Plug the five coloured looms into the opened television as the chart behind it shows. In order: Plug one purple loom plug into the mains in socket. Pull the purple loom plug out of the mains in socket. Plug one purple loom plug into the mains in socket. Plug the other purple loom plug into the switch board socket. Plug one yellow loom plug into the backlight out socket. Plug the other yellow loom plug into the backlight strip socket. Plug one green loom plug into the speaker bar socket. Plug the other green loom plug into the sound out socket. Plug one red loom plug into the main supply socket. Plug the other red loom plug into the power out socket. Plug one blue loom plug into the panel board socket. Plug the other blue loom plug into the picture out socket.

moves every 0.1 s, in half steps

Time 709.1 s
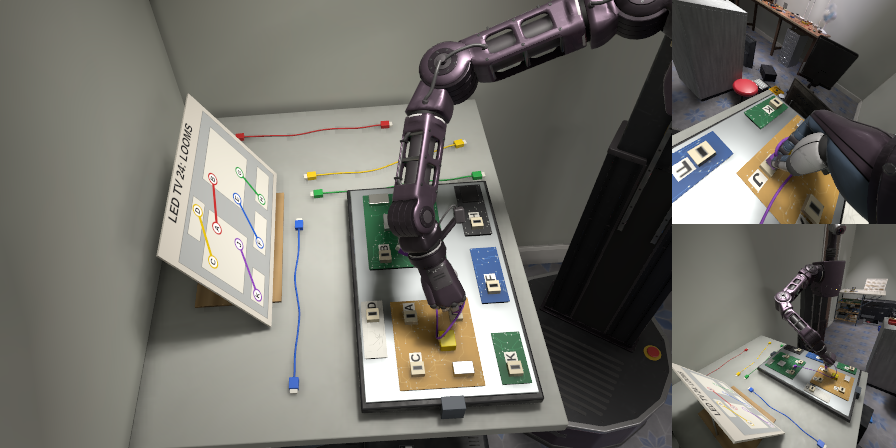C551 R539734392525595517529510405000t512533605i514543605m505538553r491536547l482535543e539661462

hold
hold
hold
hold
R502498499500494500500
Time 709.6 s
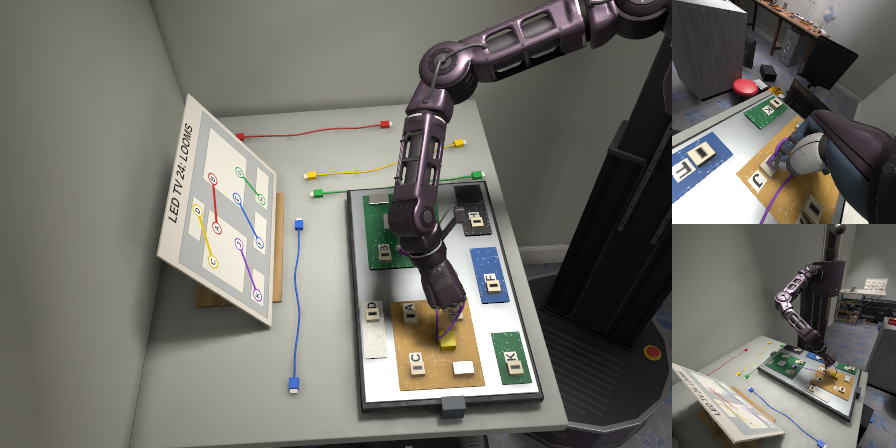C551 R539734392525595517529510405000t512533605i514543605m505538553r491536547l482535543e539661462

R504498499501488498500
R504498499501490498500
hold
R502500501
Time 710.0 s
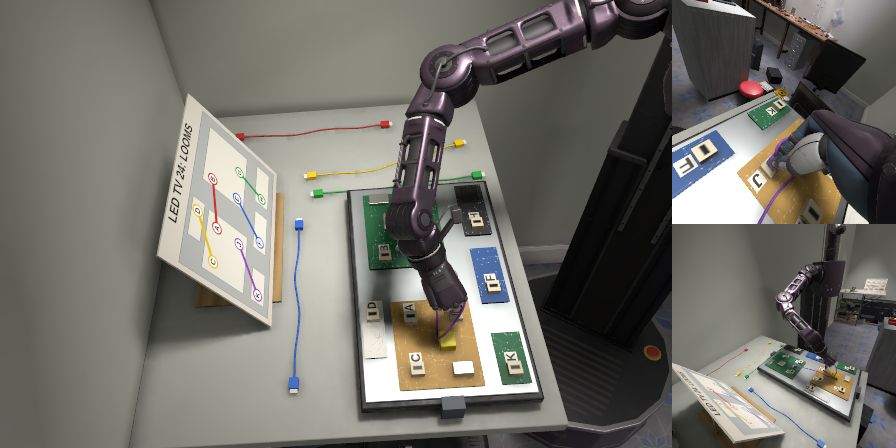C551 R540734392525595519535510407000t512533605i514543605m505538553r491536547l482535543e539661460

R502502501502500501500
R502504501
R502504499
hold
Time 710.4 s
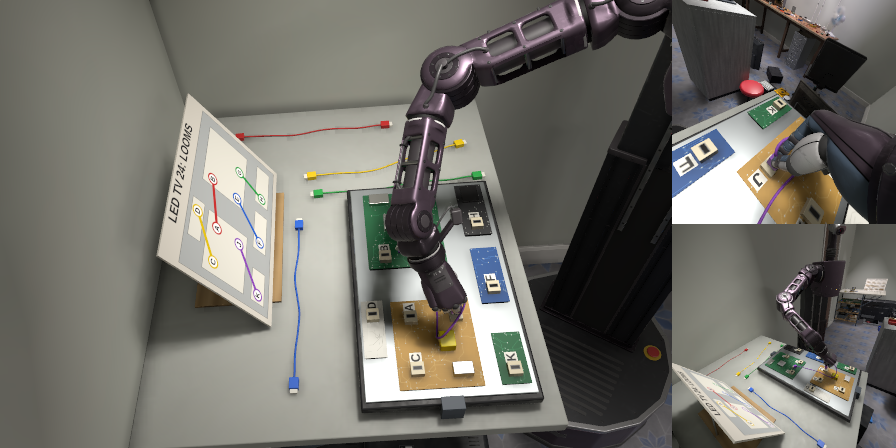C551 R539735392525595520535510407000t512533605i514543605m505538553r491536547l482535543e539662459

hold
hold
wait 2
R504500501
R504496501
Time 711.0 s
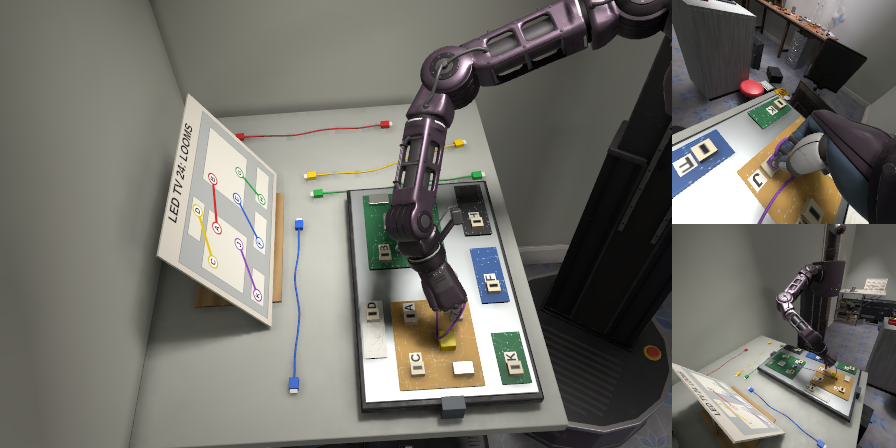C551 R540735392525595520535510407000t512533605i514543605m505538553r491536547l482535543e539662459

hold
hold
R504498499
hold
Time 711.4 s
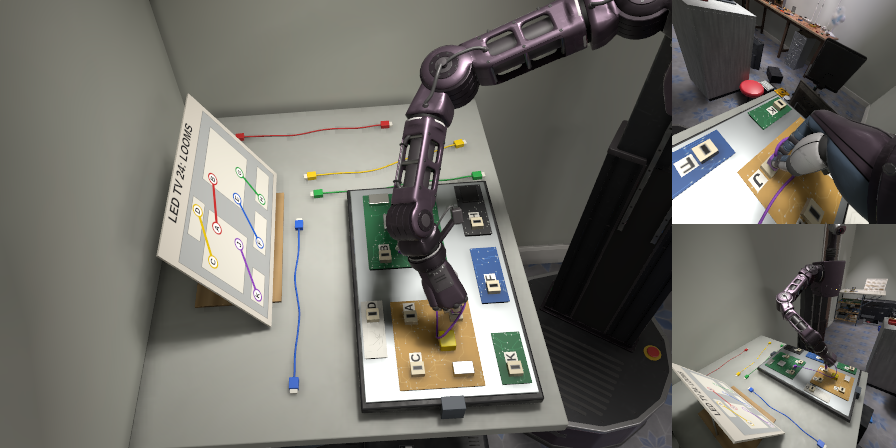C551 R540734392525595520535510407000t512533605i514543605m505538553r491536547l482535543e539661460

hold
hold
hold
hold
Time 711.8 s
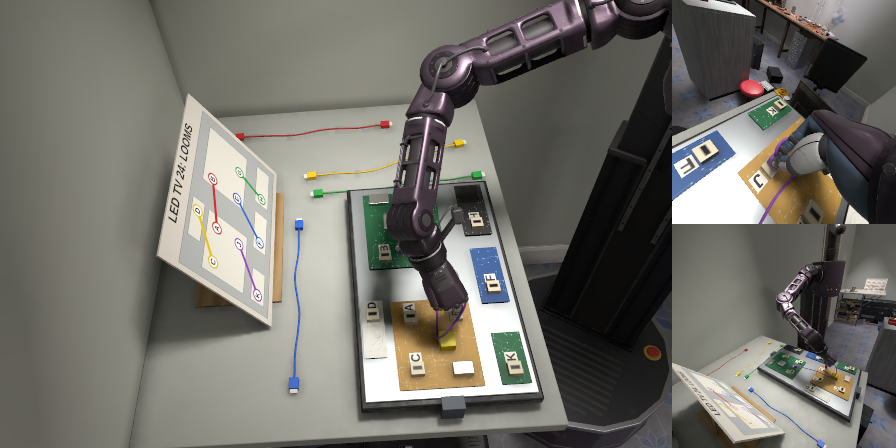C551 R540734392525595520535510407000t512533605i514543605m505538553r491536547l482535543e539661460

R502500501
R500500500
hold
R502500501
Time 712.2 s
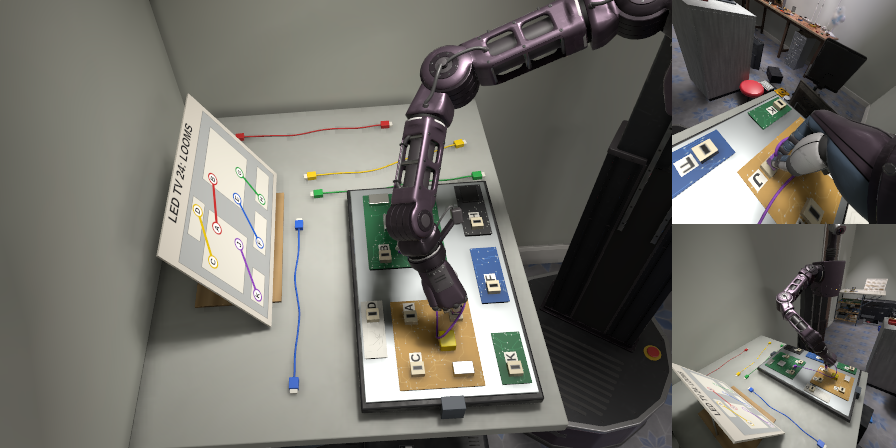C551 R539734392525595520535510407000t512533605i514543605m505538553r491536547l482535543e539662460

R502502501
hold
R504504499
hold
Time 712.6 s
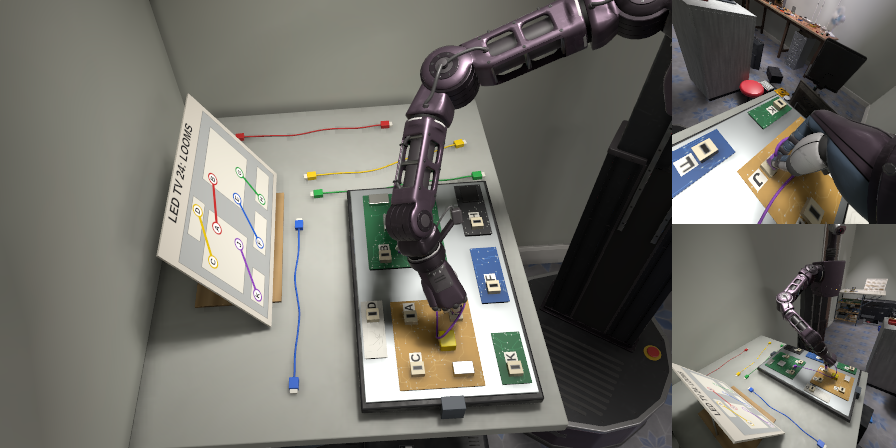C551 R540735392525595520535510407000t512533605i514543605m505538553r491536547l482535543e539662460

R502504501
hold
R502502501
hold
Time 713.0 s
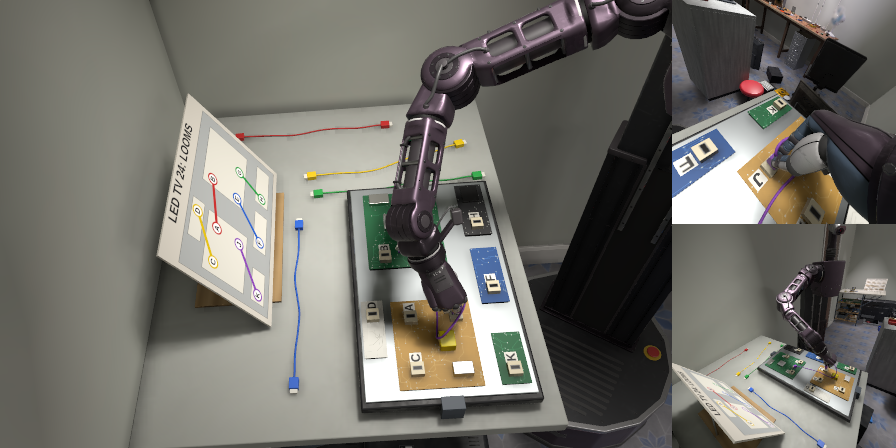C551 R540735392525595520535510407000t512533605i514543605m505538553r491536547l482535543e539662460

hold
R502500501
R500500500
R500500500
hold
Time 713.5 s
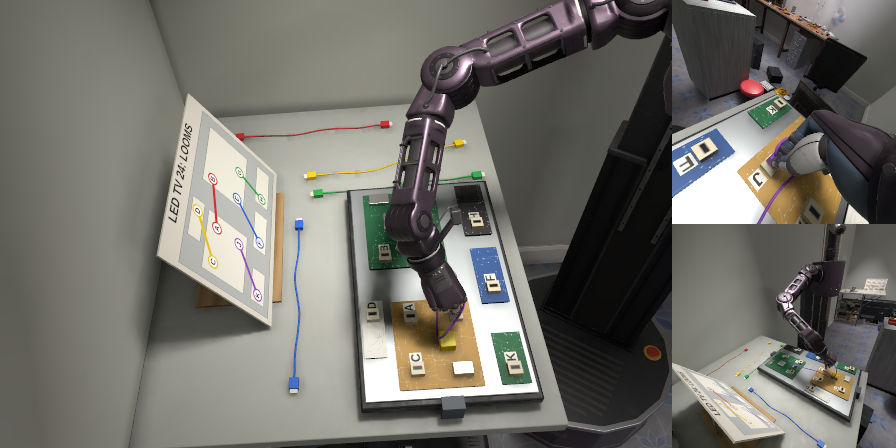C551 R539735392525595520535510407000t512533605i514543605m505538553r491536547l482535543e539662459

R502498501
hold
hold
hold
hold
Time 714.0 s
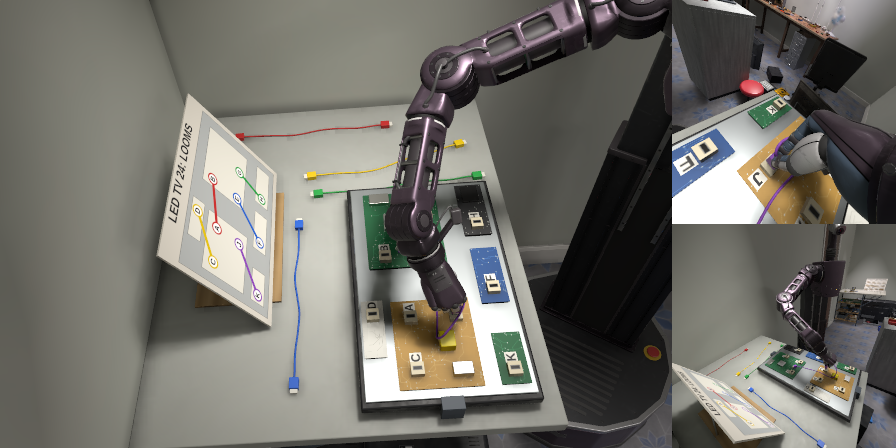C551 R539735392525595520535510407000t512533605i514543605m505538553r491536547l482535543e539662460

hold
hold
R504498499
hold
hold
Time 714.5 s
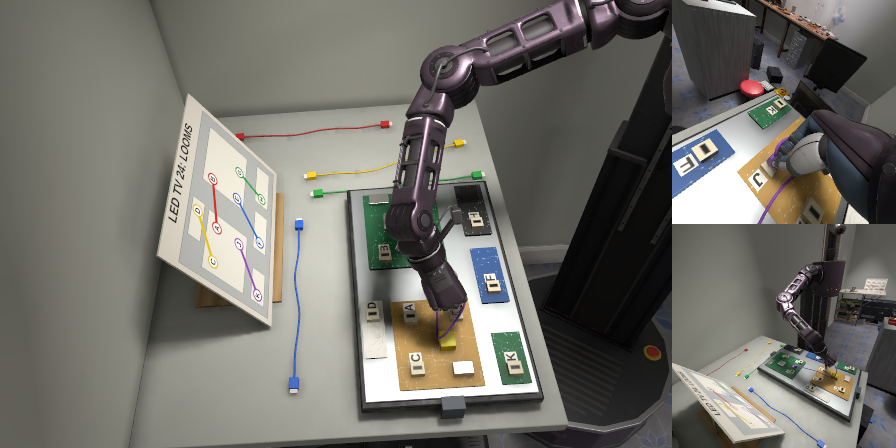C551 R539734392525595520535510407000t512533605i514543605m505538553r491536547l482535543e539662460

hold
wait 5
R502496501
hold
R502496499
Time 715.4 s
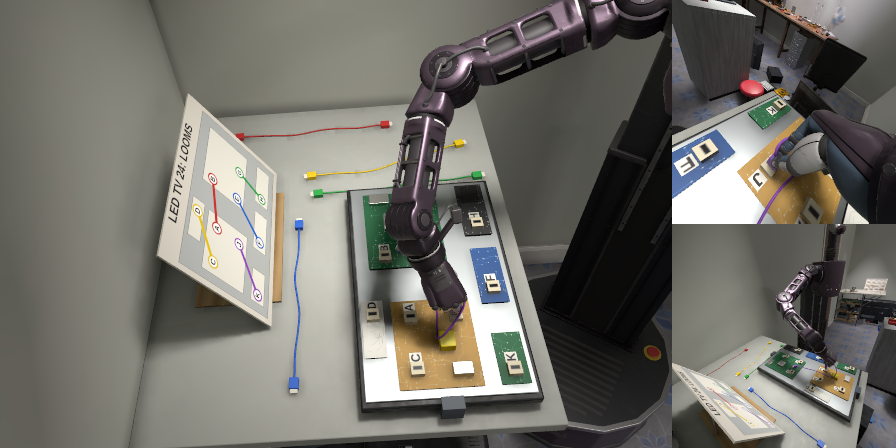C551 R539734392525595520535510407000t512533605i514543605m505538553r491536547l482535543e539661460

R504498499
hold
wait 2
R502500501
R502502501
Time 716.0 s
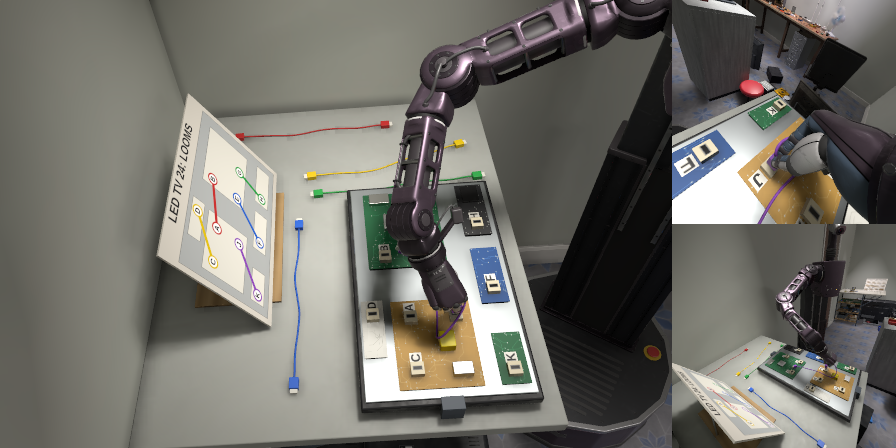C551 R540734392525595520535510407000t512533605i514543605m505538553r491536547l482535543e539661460

hold
R502502499
R502504499
hold
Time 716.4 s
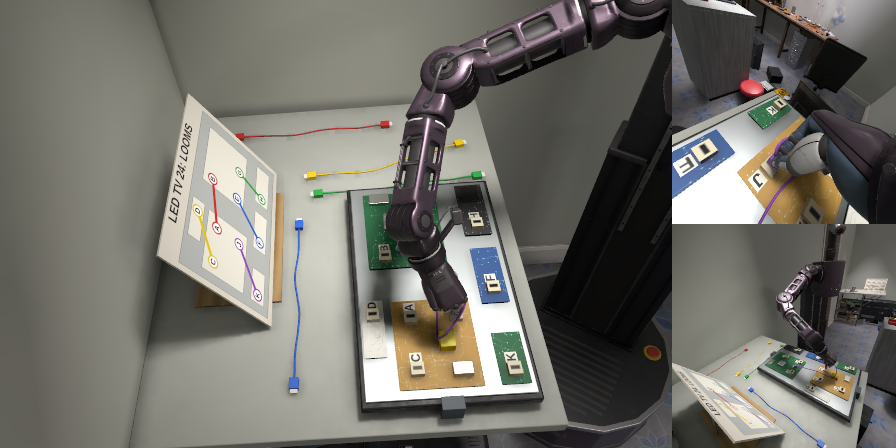C551 R540735392525595520535510407000t512533605i514543605m505538553r491536547l482535543e539662460

R502504501
hold
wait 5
R502504501
R502506501
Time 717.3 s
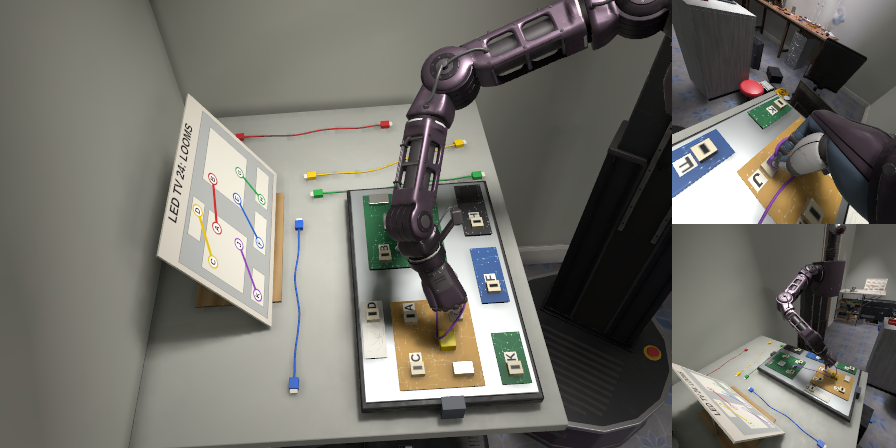C551 R540735392525595520535510407000t512533605i514543605m505538553r491536547l482535543e539662459

hold
R503506503
hold
R501506502
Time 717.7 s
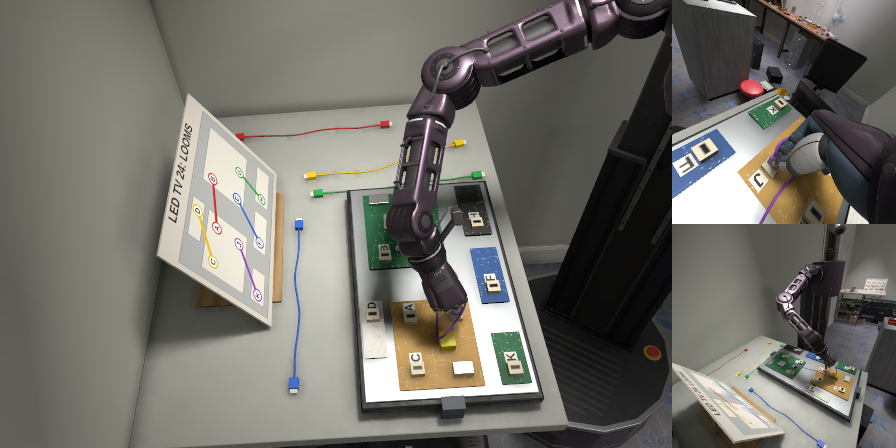C551 R540735392525595519535510407000t513533605i514543605m505538553r491536547l482535543e539662460

hold
R502506501
hold
hold
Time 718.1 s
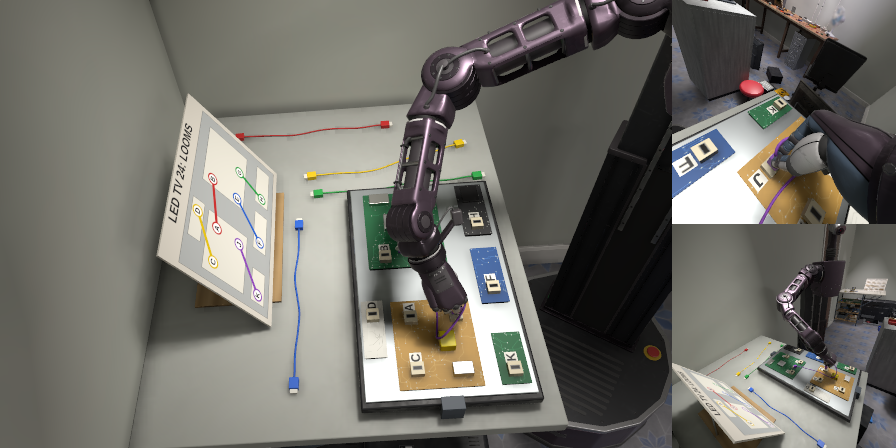C551 R540735392525595519535510407000t513533605i514543605m505538553r491536547l482535543e539662459

hold
hold
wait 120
R502508501
R502510501
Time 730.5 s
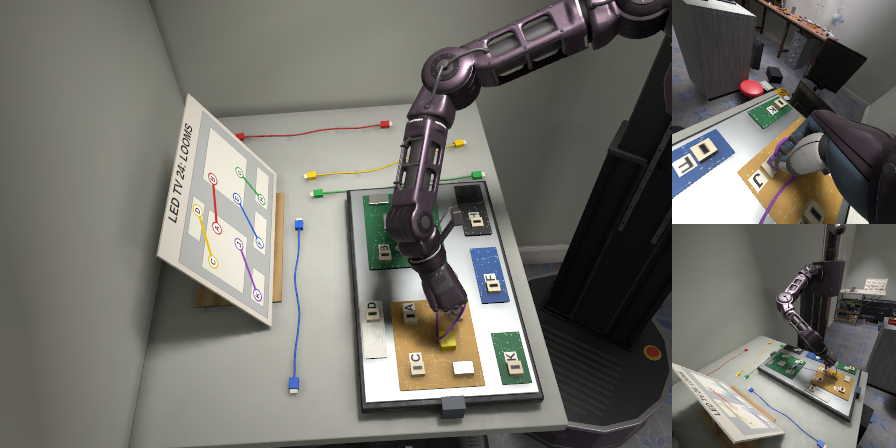C551 R540735392525595519535510407000t513533605i514543605m505538553r491536547l482535543e539662459

R501512502
hold
R501514504
hold
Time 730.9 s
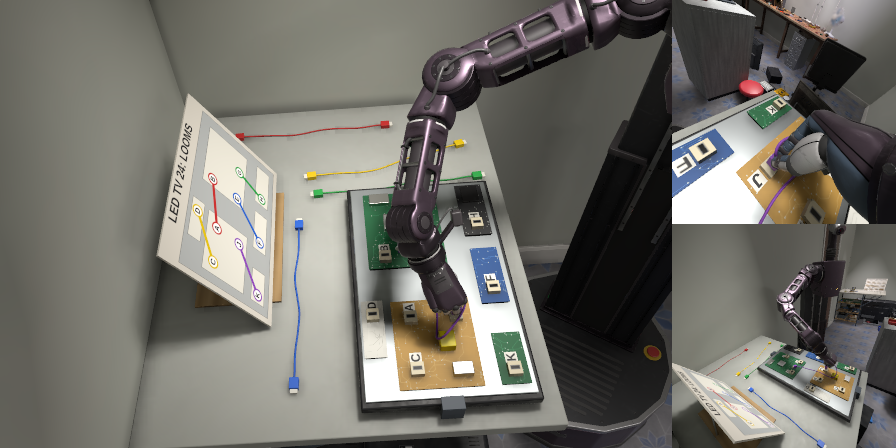C551 R539736392525595519534510407000t513533605i514542605m505538553r491536547l482535543e540663459

hold
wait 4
R503514505
R503516505
R503518505
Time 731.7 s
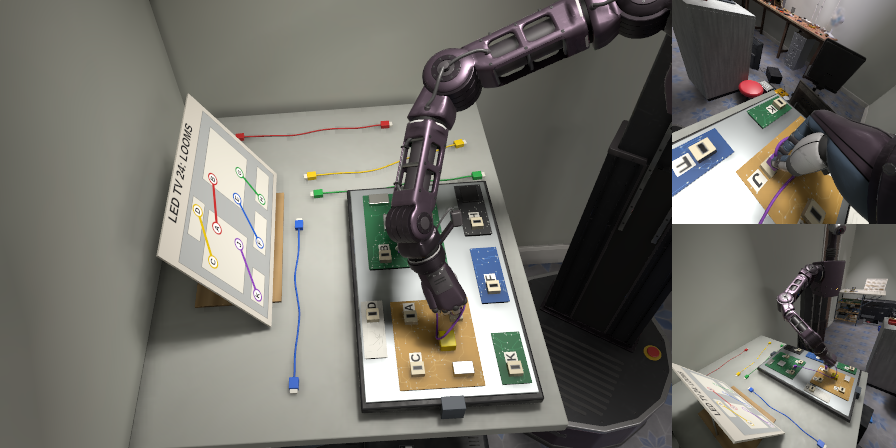C551 R539736392525595519534509407000t513533605i514542605m505538553r491536547l482535543e540663459

R502520507
R502520507
R502520507
R504520507
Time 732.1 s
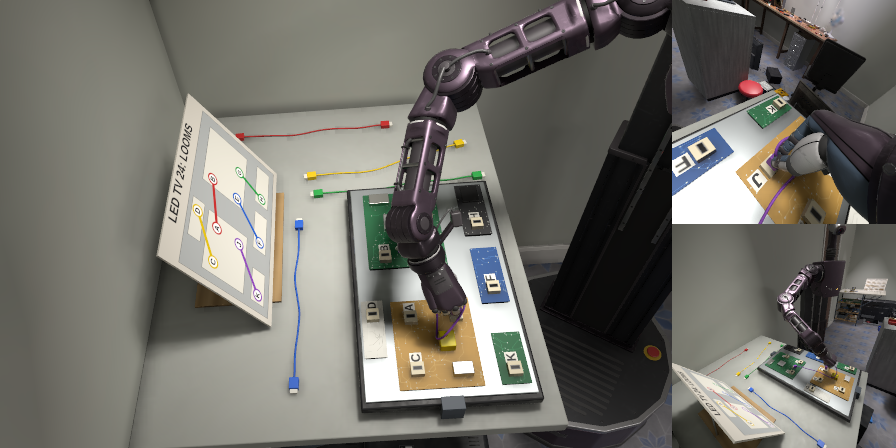C551 R539736392525595518534509407000t513533605i514542605m505538553r491536547l482535543e540663459

hold
hold
hold
hold
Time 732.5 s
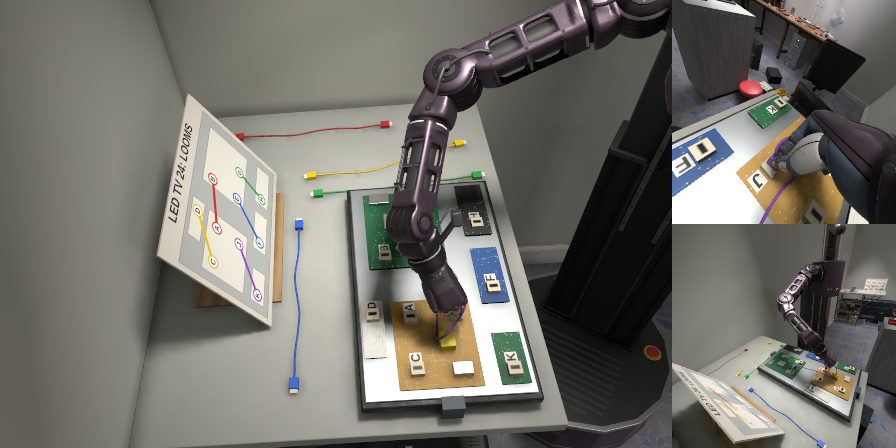C551 R540736392525595518534509407000t513533605i514542605m505538553r491536547l482535543e540663459

R502522509
R502524509
R502522507
hold
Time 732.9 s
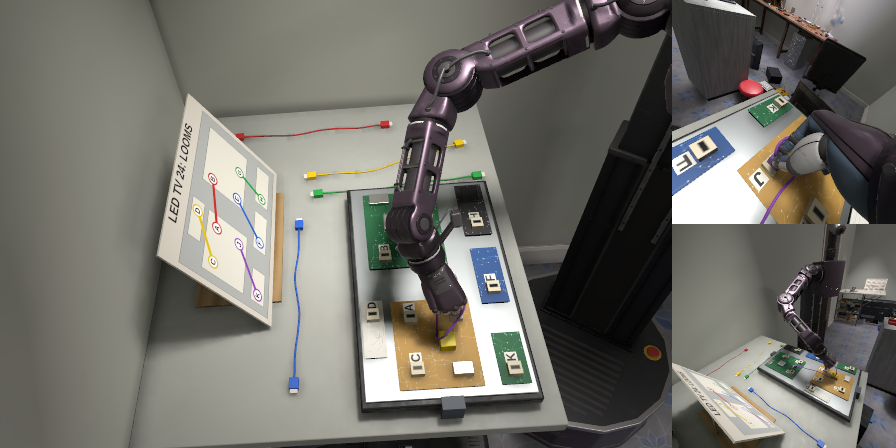C551 R540737392525595518534509407000t513533605i514542605m505538553r491536547l482535543e540664459

R502522509
R502524509
hold
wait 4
R502518507
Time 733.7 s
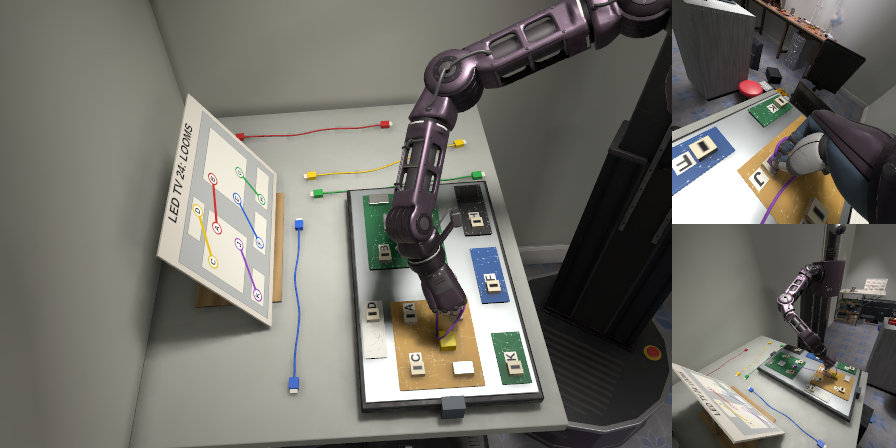C551 R540737392525595518534509407000t513533605i514542605m505538553r491536547l482535543e540664459

R502514507
R503508505
R503504503
R502500501
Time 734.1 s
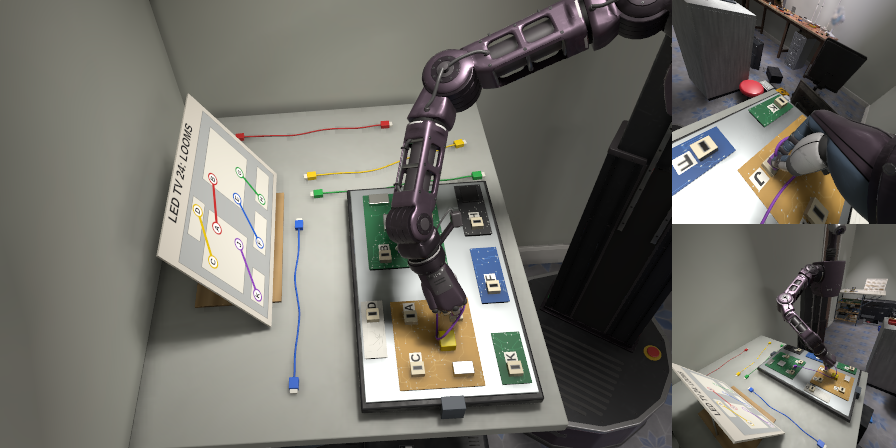C551 R540737392525595519535510407000t513533605i514542605m505538553r491536547l482535543e540663459

R502496501
hold
hold
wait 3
Rt501513495i502488495l500500501
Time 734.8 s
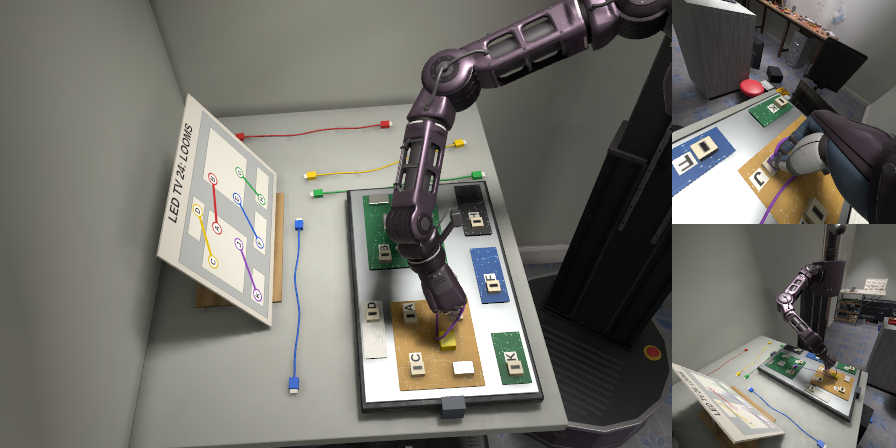C551 R540736392525595520535510407000t513533605i514543605m505538553r491536547l482535543e540663459

Rt500502498i500500499m500499504r500500501l500500502
Rt500489499i498514500m500500506r500499504l501498506
R504498501t499485500i497519500m500499508r500498505l500499504
Rt500483500i497519499m500499506
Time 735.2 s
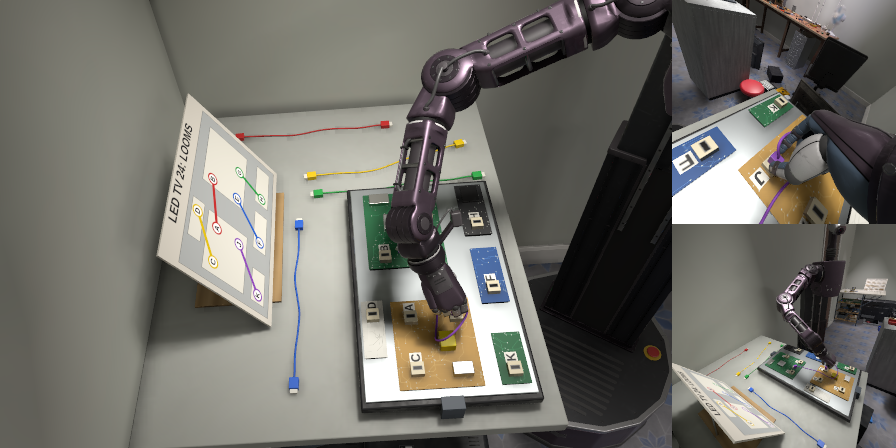C551 R540736393525595520535510407011t513523605i513555605m505537560r491535551l482534547e540663459

Rt500491500i498514498l500500501
Ri499510499r500500502l500500501
Rm500500501
Rl500500501
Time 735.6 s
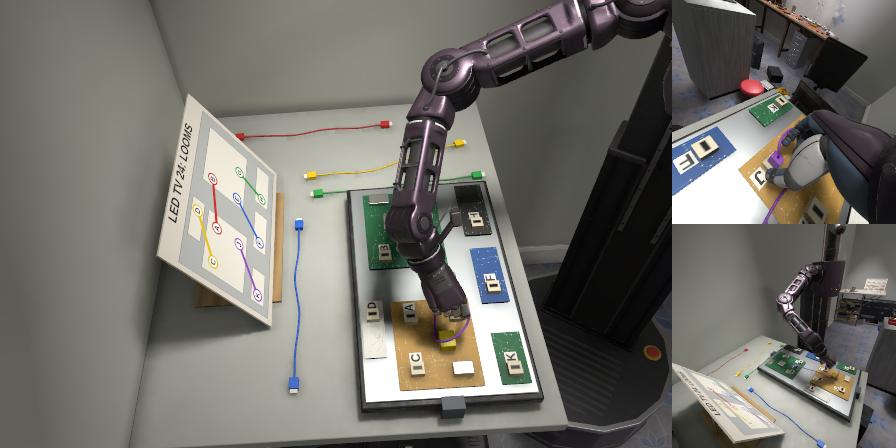C551 R539736393525595520535510407022t513517604i512566604m505536562r491535554l482534548e540663460

Ri500501500r500500502
Ri500499500
R502498499i500498501l501500501
R504490499i500498501r500499501
R504478501i500498501
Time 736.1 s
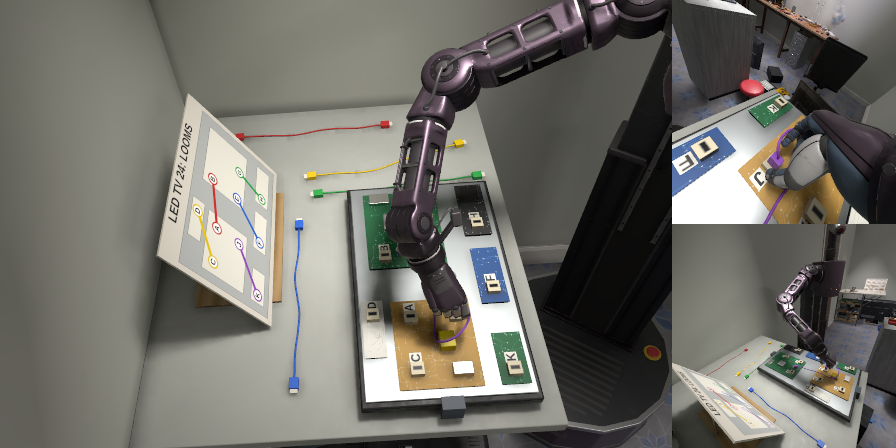C551 R540736392525595520535510407021t513517604i512564605m505536562r492534555l482533549e540663460

R503458503l500499501
R507436504i500499500
R515420513i500499500e484450539
R525414528501500498500t500501500
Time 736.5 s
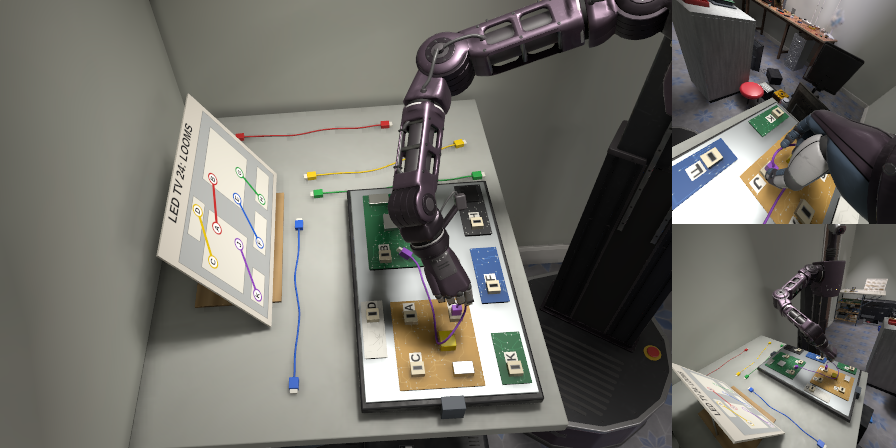C551 R541724394524595520535510407020t513517604i512562605m505536562r492534556l482533550e537656465

R533430543
R539460551i500499500
R538490547
R528508533500500500500
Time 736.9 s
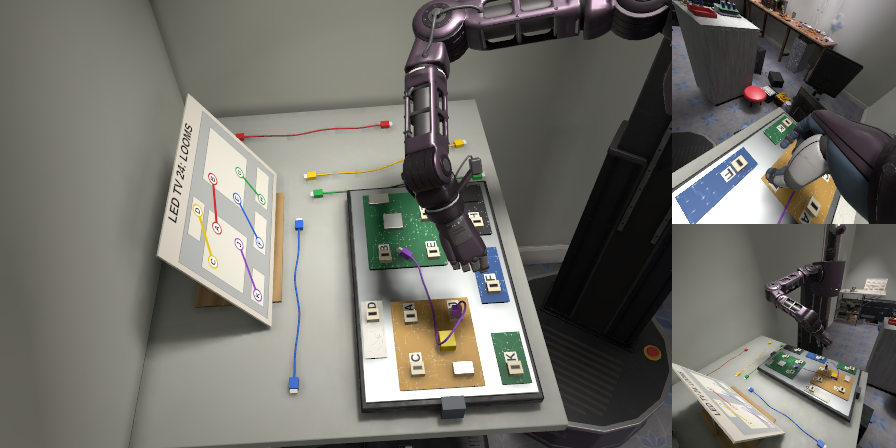C551 R548715403525595520534510407019t513518604i512562605m505536562r492534556l482533550e536649476

R516510517
hold
R504502501
hold
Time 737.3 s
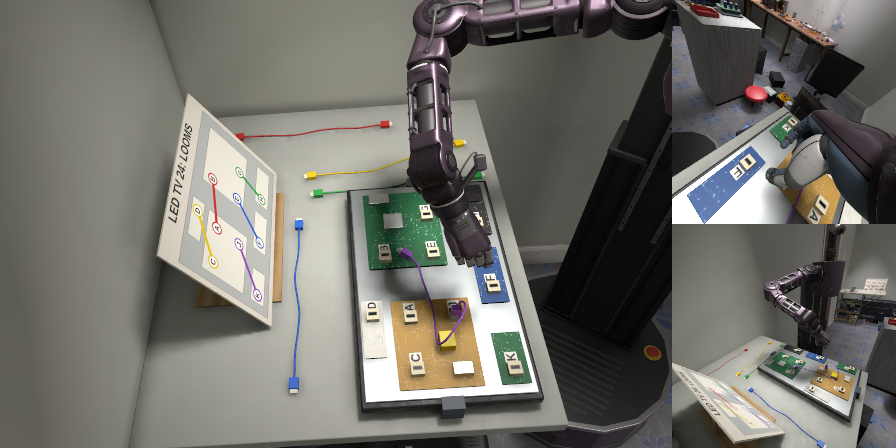C551 R549716405525595520534510407019t513518604i512562605m505536562r492534556l482533550e537649479

hold
R502498494495502503500t500503500i500496500
R504496487492504506500t500504499i501495499m500500499r500500499l500500499
R508490475484508510500t500503500i500497500m499500500
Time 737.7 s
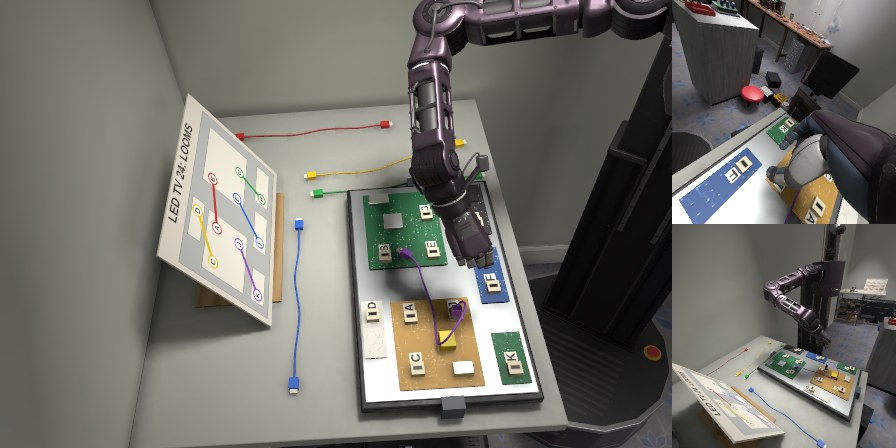C551 R550716404523596515532507406014t513520604i513558605m505536562r492533555l482533550e537649479

R508486465476512511500t500503499i501497499
R511482457468514515500t500500501i500500501l501500500
R513480456463514518500t500503500i500497500m501500500
R515478458459512519500t500507499i500493499m501500498r500501498l501501499
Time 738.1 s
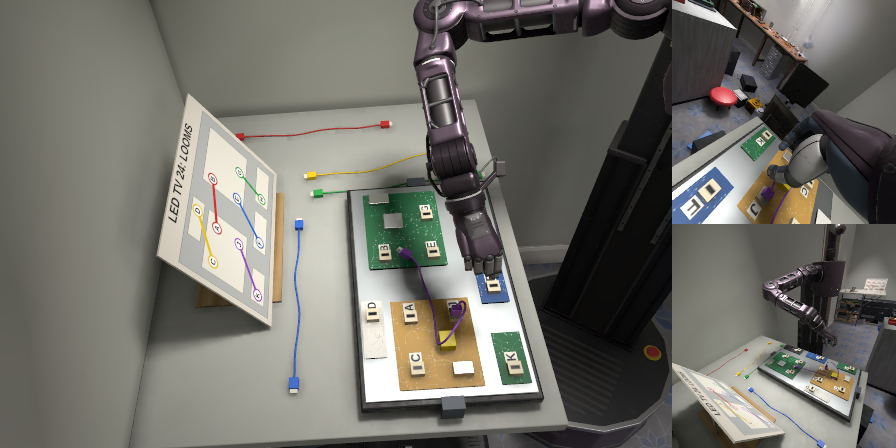C551 R551712394512599491523488404012t513522604i513556605m505536562r492533555l482533550e537648481

R514478460457510516500t500499500i499500500m501500500r500500501l500500501
R516480467456508514500m500500501r500500501l500500501
R514482475456506514500
R512484487455502511500i500502500
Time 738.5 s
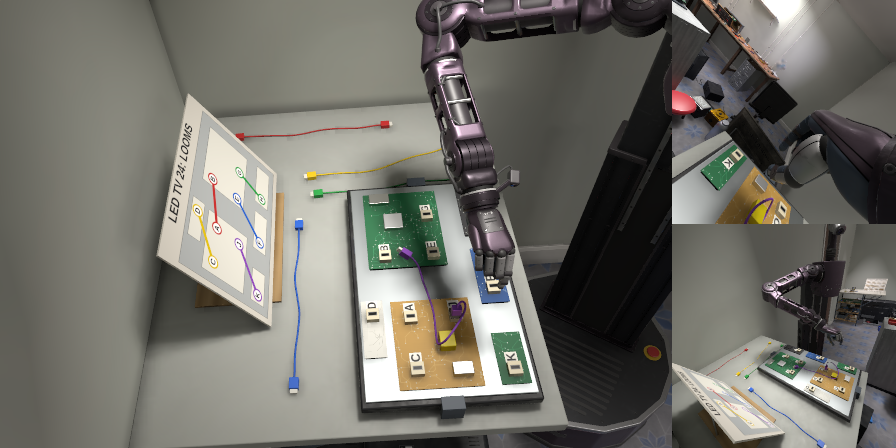C551 R553708387501592460521461410013t513521604i512557605m506536563r492534556l482533550e539650485

R509488498457498512500
R497496516464498514500
R483506530473504519500
R468516538487510528500
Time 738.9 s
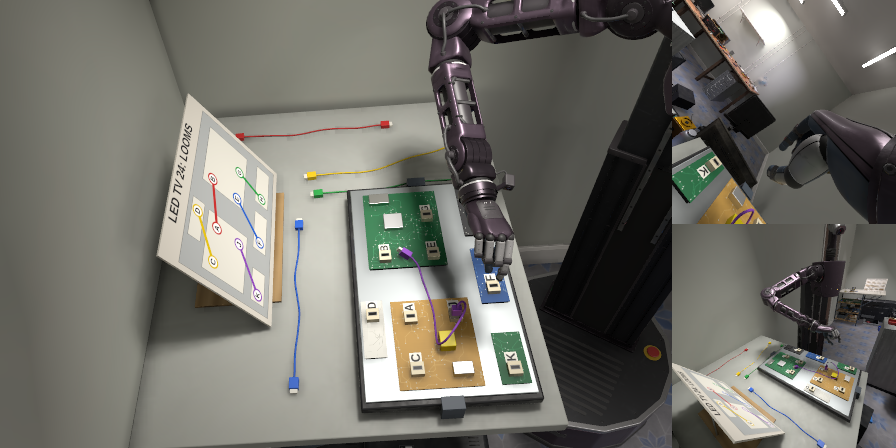C551 R551707390492580440526444421014t513521604i513557605m506536563r492534556l482533550e546659494

R459524544501516532500
R456528543512520535500
R454528541519524533500
R456528535522528532500
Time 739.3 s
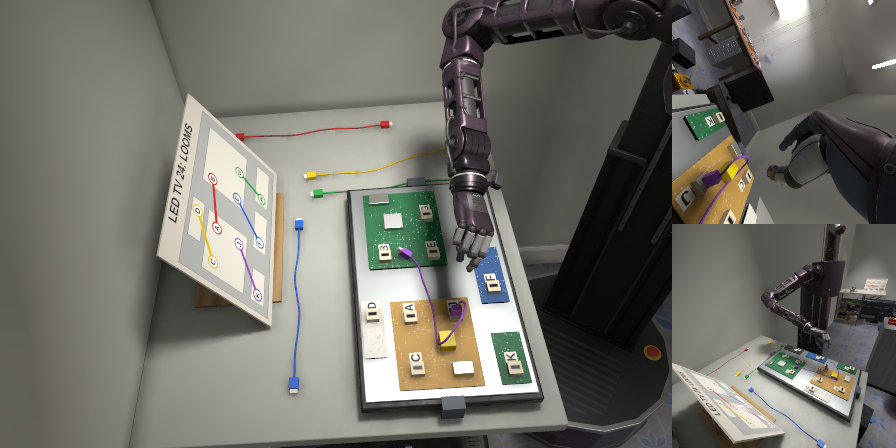C551 R540713400465579451526457413014t513521604i513557605m506536563r492534556l482533550e555666503

R459528532522530532500
R464526531522530530500
R465526531520532529500
R467526532519536527500
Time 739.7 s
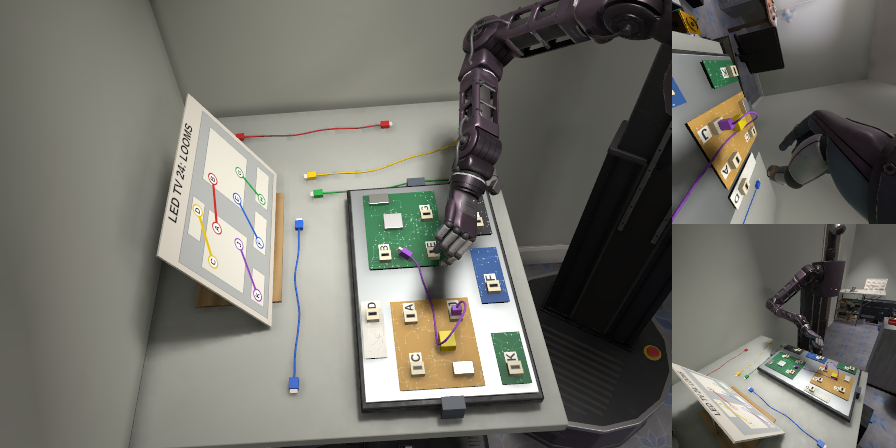C551 R531718407440575473513475404014t513521604i513557605m506536563r492534556l482533550e566678505

R472528531520536525500
R476526532518538522500
R476524532517540520500
R479522533516542515500
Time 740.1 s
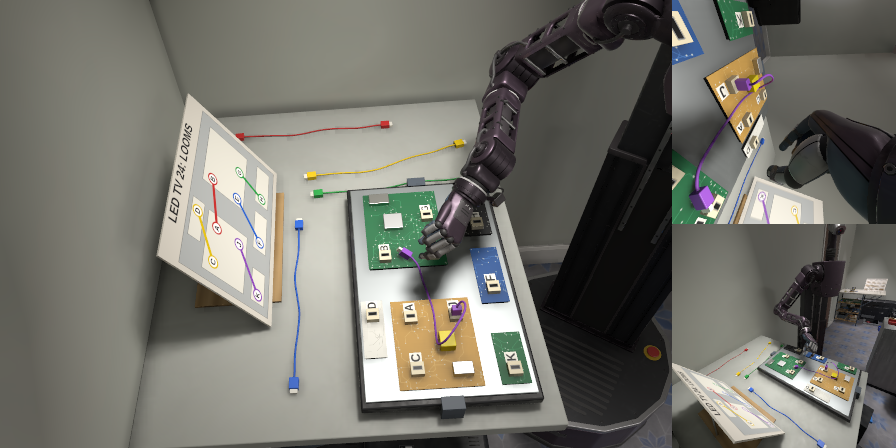C551 R525723416426567500488488401014t513521604i513557605m506536563r492534556l482533550e581691502

R481522534515542511500
R488522534515540507500
R490524533514538502500
R492528527512532502500
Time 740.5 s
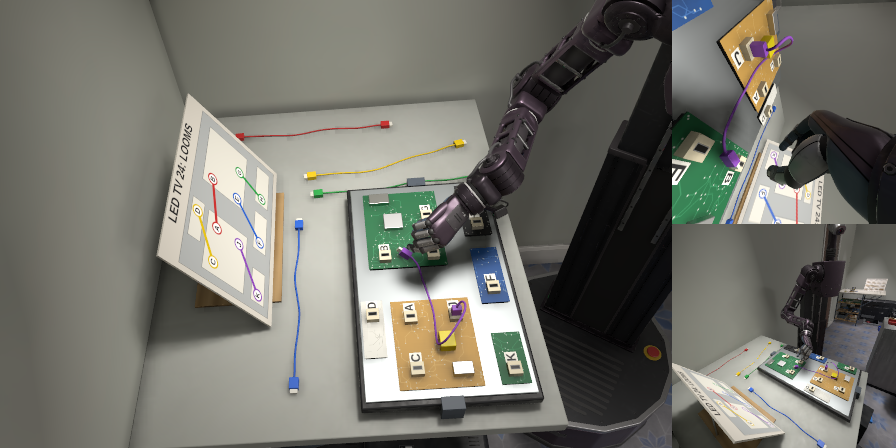C551 R522728424427563527462497408014t513521604i513557605m506536563r492534556l482533550e591699494

R494532519508524500500
R499530510506514502500
R501522502502506501500
R502512499
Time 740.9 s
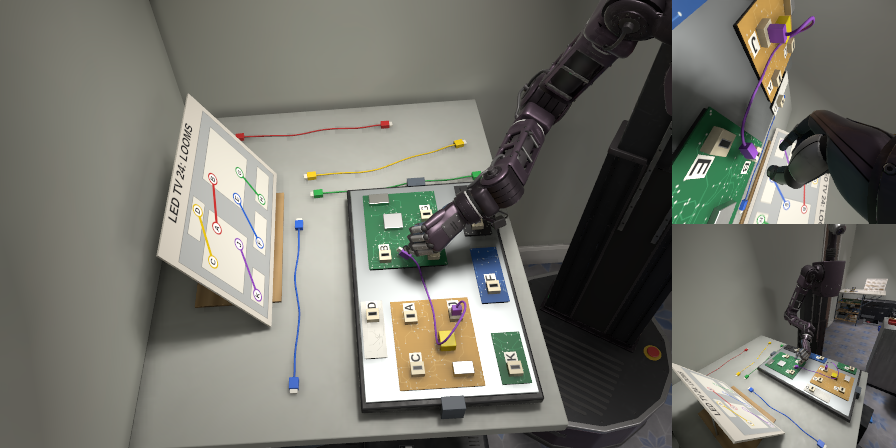C551 R522733426430562536454499411014t513521604i513557605m506536563r492534556l482533550e595702490

hold
hold
R501500498
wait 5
R501500498
hold
hold
R501506498
